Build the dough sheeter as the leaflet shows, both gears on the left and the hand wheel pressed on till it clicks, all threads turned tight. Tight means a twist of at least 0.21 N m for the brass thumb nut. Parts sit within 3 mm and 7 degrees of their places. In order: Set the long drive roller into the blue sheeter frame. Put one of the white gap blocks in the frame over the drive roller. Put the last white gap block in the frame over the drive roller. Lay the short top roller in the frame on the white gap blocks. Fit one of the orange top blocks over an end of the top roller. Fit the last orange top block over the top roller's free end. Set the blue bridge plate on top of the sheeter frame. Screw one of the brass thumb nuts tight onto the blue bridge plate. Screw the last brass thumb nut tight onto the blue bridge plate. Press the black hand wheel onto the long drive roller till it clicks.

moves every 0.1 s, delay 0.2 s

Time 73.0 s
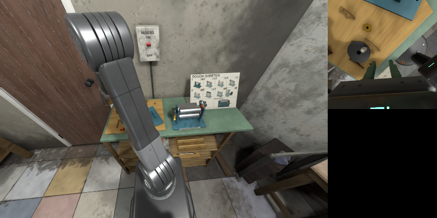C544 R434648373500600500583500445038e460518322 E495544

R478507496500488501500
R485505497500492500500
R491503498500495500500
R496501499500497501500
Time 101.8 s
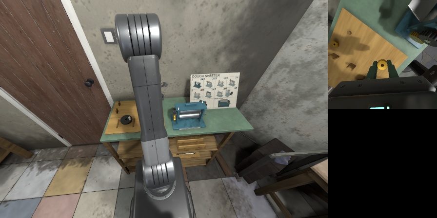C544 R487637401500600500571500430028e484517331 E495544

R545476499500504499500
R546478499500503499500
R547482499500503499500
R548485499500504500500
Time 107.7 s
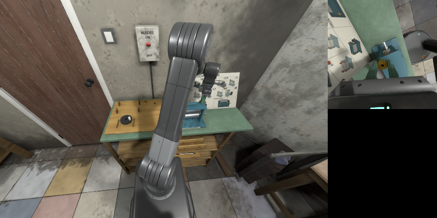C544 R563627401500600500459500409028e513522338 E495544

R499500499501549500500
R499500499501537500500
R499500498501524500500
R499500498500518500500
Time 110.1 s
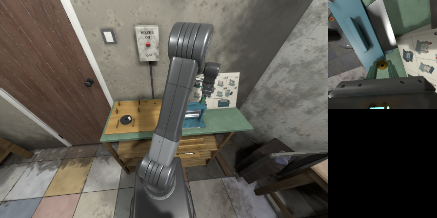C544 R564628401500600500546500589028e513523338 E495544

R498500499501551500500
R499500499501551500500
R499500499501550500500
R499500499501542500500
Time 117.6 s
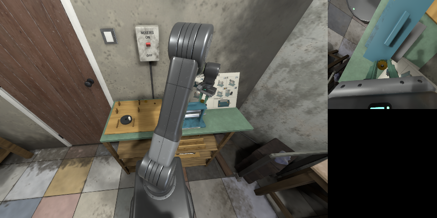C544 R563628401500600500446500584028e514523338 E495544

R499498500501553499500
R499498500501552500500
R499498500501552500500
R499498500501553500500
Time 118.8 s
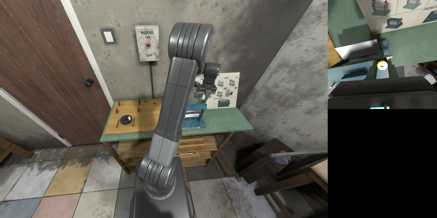C544 R563628401500600500599500489028e514523338 E495544

hold
hold
hold
hold
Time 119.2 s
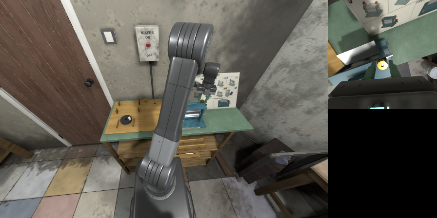C544 R564628401501600500599499483036e513523338 E495544

hold
R499499499500488500500
R499499499500474500500
R499499499500462500500
R499499499500453500500
R499499499500449500500
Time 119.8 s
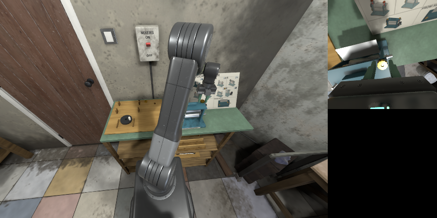C544 R563628401501600500599499510036e513523338 E495544

R499499499500449500500
R499499499500449500500
R499499499500448500500
R499499499500448500500
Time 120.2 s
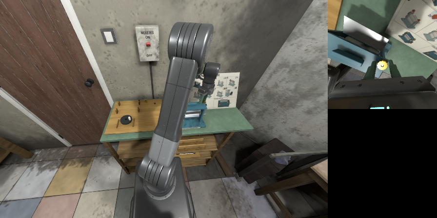C544 R563628401500600500557499582036e513523338 E495544

R499499499500448500500
R500499499500448500500
R500499499500449499500
R499500499500449499500
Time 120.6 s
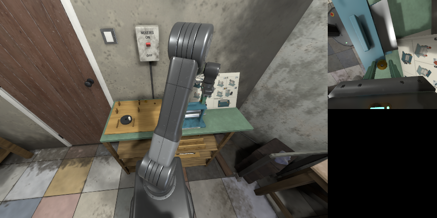C544 R563628401500600501491499600036e514523338 E495544

R498499499499448500500
R499499499499448500500
R499499499500448500500
R499499498500449500500
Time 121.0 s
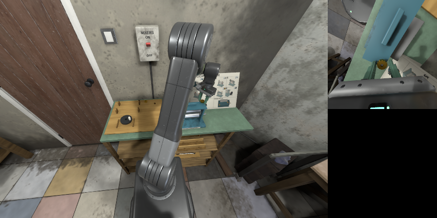C544 R563628401500600500423500564036e514523338 E495544

R499499499500449499500
R499499499500448499500
R499499499500448500500
R500499499500449500500
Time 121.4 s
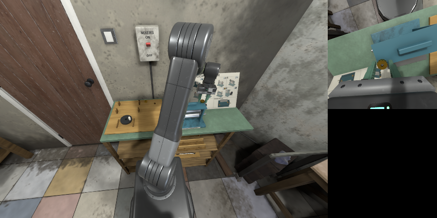C544 R563628401501600500400501490036e513523338 E495544

R500499499500449500500
R499499499500448500500
R499499499500448499500
R499499499500448499500
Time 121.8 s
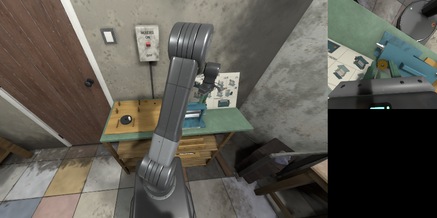C544 R564628401500600500437500422036e514523338 E495544

R499499499500448500500
R499500499500449500500
R499500499500450500500
R499499499500458500500
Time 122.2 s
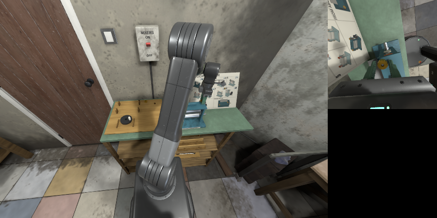C544 R564628401500600500511500401036e514523338 E495544

R499499499500468500500
R499499498500476500500
R500500498500482499500
R500500499500490499500
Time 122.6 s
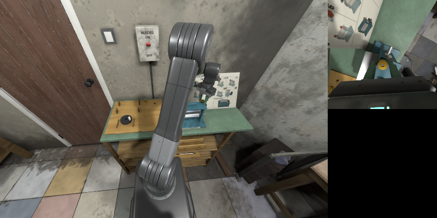C544 R563628401500600500564500423036e514523338 E495544

hold
hold
R499499499501500500464
hold
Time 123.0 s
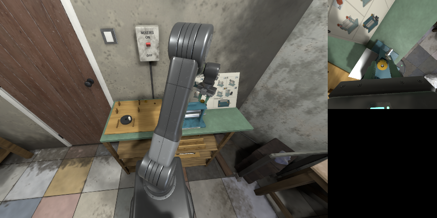C544 R564628401501600500573499432036e514523338 E495544

hold
hold
hold
hold
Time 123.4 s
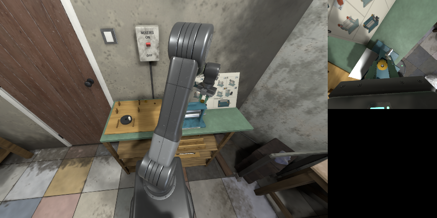C544 R564628401501600501573500432028e514523338 E495544

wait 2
R499499498500513500500
R499499498500527500500
R499499499500539501500
R499499499500548501500
R499499499500552500500
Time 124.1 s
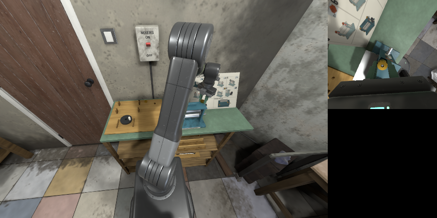C544 R564628401501600500552500415028e514523338 E495544

R499499499500553500500
R499499499501553500500
R499499499501553500500
R499499499500553500500
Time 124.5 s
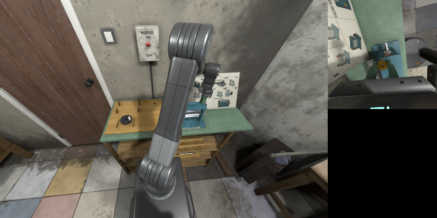C544 R564628401500600500466500406028e514523338 E495544

R499499499501553500500
R499499500501553500500
R499499500500553500500
R499499500501553500500
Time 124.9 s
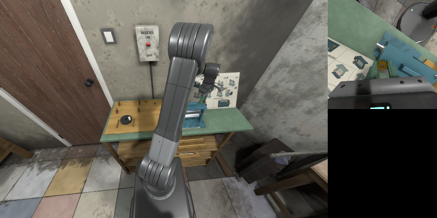C544 R564628401500600500413500450028e514523338 E495544

R499499500501553500500
R499499500500553500500
R500499500500550500500
R500499500501538500500
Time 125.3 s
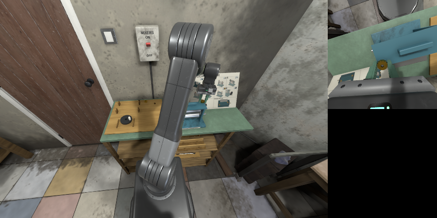C544 R564628401500600500404500529028e514523338 E495544

R500499500501525500500
R500499500501518500500
R500499500501517500500
R500499500501518500500
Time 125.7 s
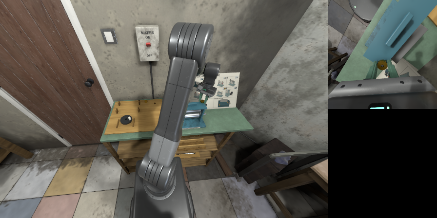C544 R564628401500600500431500573028e514523338 E495544

R500499499501520500500
R500499499501532500500
R500499499501546500500
R500499499501552500500
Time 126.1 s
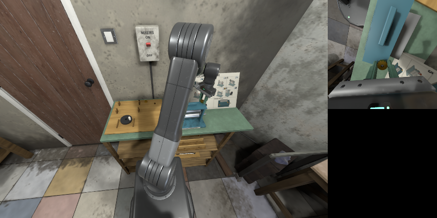C544 R564628401500600500457500590028e514523338 E495544

R500499499501552500500
R500499499501553500500
R500499499501553500500
R500498499501553500500
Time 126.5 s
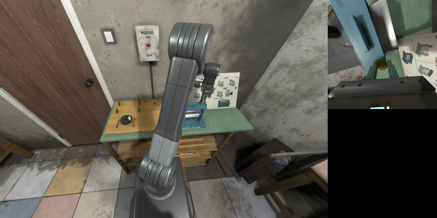C544 R563628401500600500533500595028e514523338 E495544

R500498499501553500500
R500498499500553500500
R500498499500551499500
R500498498500543499500
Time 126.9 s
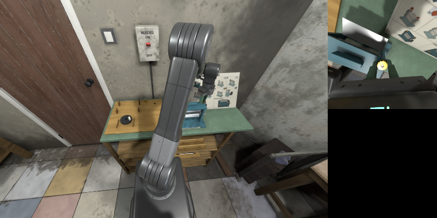C544 R564628401500600500591500541028e514523338 E495544

R500498498500532500510
R499498498500517500508
R499498498500506499500
hold
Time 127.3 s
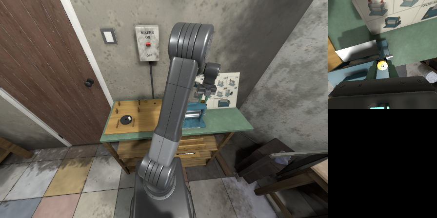C544 R564628401500600500599500485028e514523338 E495544

R499499499
hold
hold
hold
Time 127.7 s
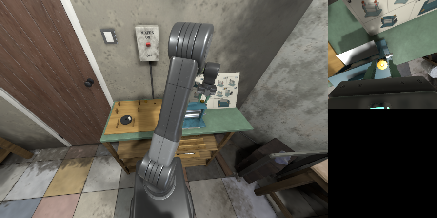C544 R564628401501600500598499483036e514523338 E495544

R499499499500487500500
R499499499500474500500
R499499499500462500500
R499499499500453500500
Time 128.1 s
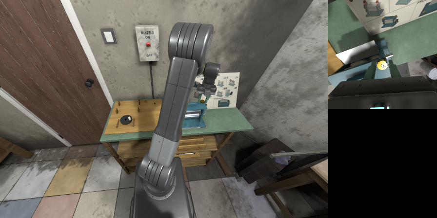C544 R564628401501600500600499496036e514523338 E495544

R499499499500449500500
R499499499500448500500
R499499499500448500500
R499499499500449500500
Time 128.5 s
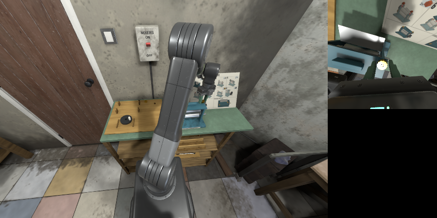C544 R564628401501600500578500562036e514523338 E495544

R499499499500449500500
R499499498500448500500
R499499498500448500500
R499499499500448500500
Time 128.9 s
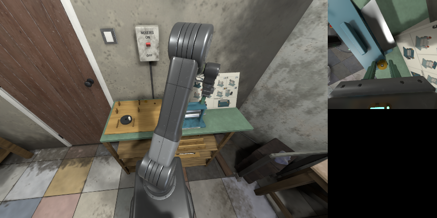C544 R564628401500600500501500600036e514523338 E495544

R499499499500448499500
R499500499500449499500
R499499499499449500500
R499499499499448500500
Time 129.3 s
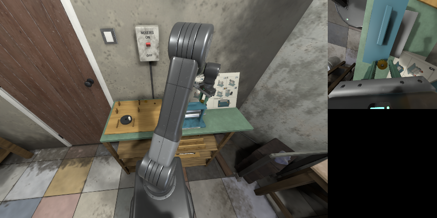C544 R564628401501600501430500571036e513522338 E495544

R500499499500448500500
R499499499500448500500
R499499499500448500500
R499499499500449499500
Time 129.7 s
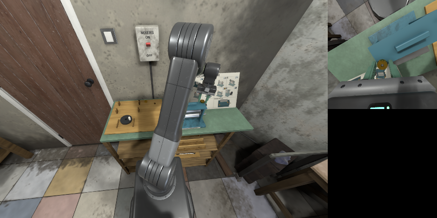C544 R564628401500600500400500510036e514523338 E495544

R499499499500449499500
R499499499500448500500
R499499499500448500500
R500499499500448500500
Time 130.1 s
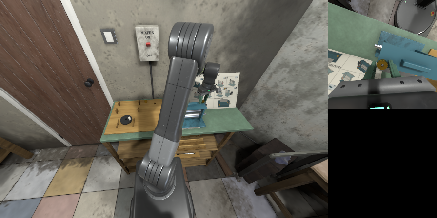C544 R564628401501600500423500436036e514523338 E495544

R499499499500448500500
R499500499500449500500
R499499499500449499500
R499499499500450499500
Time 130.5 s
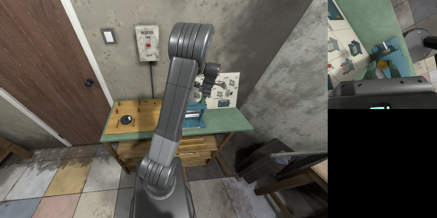C544 R564628401500600500491500400036e514523338 E495544

R499499499500458500500
R499499499500468500500
R499500499500476500500
R499500499500482500500
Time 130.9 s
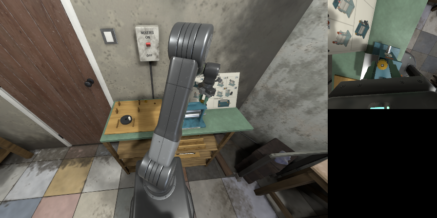C544 R564628401500600500556500417036e514523338 E495544

R499500499500490500500
hold
hold
R499499499500500500464
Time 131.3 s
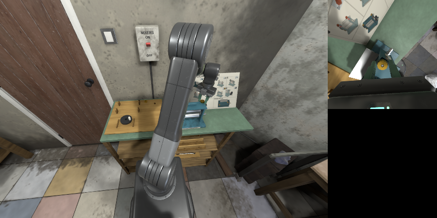C544 R564628401500600500573500432036e514523338 E495544

hold
hold
hold
hold
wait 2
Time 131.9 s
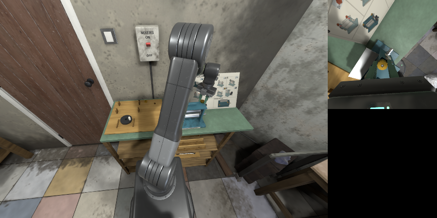C544 R564628401500600500573500432028e514523338 E495544

hold
R499499499501512500500
R499499499501526500500
R499499499500539500500
R499499499500548500500
R499499499500552500500
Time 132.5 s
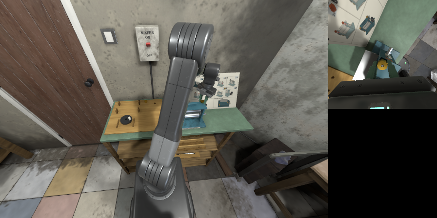C544 R564628401500600500553500415028e514523338 E495544

R499499499500553500500
R499499499501553500500
R499499499501553500500
R499499499501553500500
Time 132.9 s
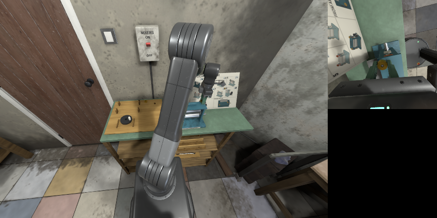C544 R564628401500600500477500403028e514523338 E495544

R499499499501553500500
R499498499501553500500
R499498499501553500500
R499498499501553500500
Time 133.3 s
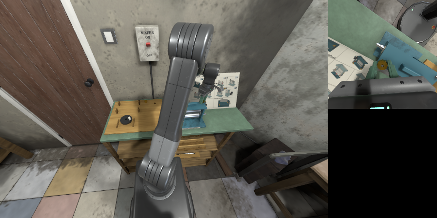C544 R564628401500600500414500450028e514523338 E495544

R499498499501553500500
R499498499500553500500
R499498499500553500500
R499498499501553500500
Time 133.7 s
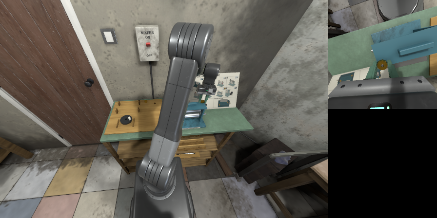C544 R564628401500600500407500538028e514523338 E495544

R499498499501553500500
R499498499500553500500
R499498499500553500500
R499498499501553500500
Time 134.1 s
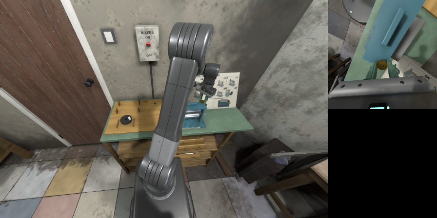C544 R563629401500600500454500589028e514523338 E495544

R499498499501553500500
R499498499501553500500
R499498499501553500500
R499498499501553500500
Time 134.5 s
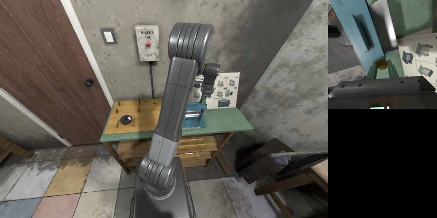C544 R563629401500600500533500595028e514523338 E495544

R499498499501553500500
R499498499501553500500
R499498499501552500500
R499498499501543500500
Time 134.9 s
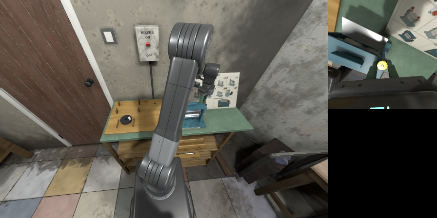C544 R563629401500600500591500542028e514523338 E495544

R499498499500532500510
R499498499500518499508
hold
hold
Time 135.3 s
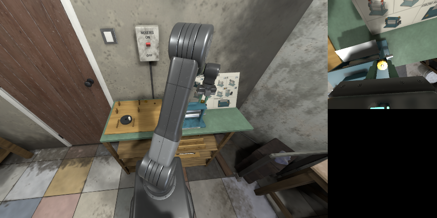C544 R564629401500600500599500485030e514523338 E495544

hold
hold
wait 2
R499499498500488500500
R499499498500475500500
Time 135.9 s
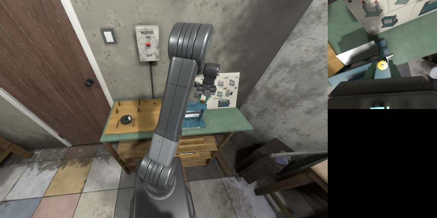C544 R564628401501600500599499483036e514523338 E495544

R499499499500463500500
R499499499500454500500
R499499499500450500500
R499499499500449500500
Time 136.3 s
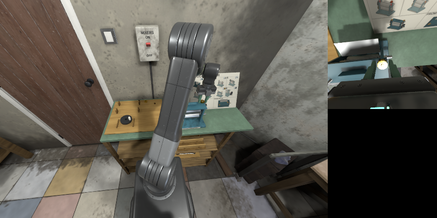C544 R563628401501600500596499526036e514523338 E495544

R499499499500449500500
R499499499500449500500
R499499499500449500500
R499499499500449500500
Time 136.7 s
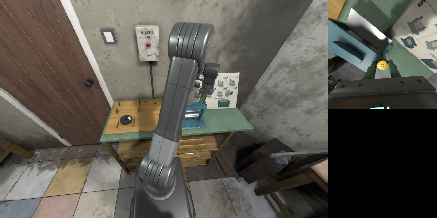C544 R563628401500600500550499586036e514523338 E495544

R499499499500450499500
R499499499500450499500
R499499499499449500500
R500499499499449500500
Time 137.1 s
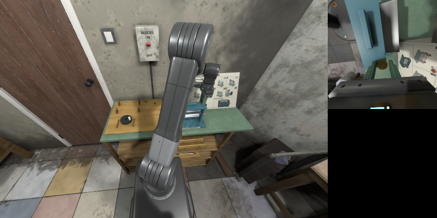C544 R563628401501600501466500594036e513522338 E495544

R500500499500449500500
R499499499500449500500
R499499499500449500500
R499499499500449499500
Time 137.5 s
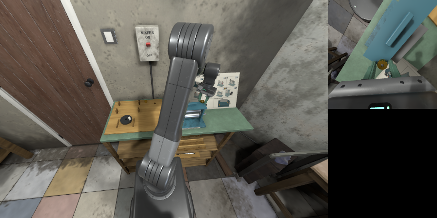C544 R564628401500600500414500552036e514523338 E495544

R499499499500450499500
R499499499500450500500
R499499499500449500500
R499499499500449500500
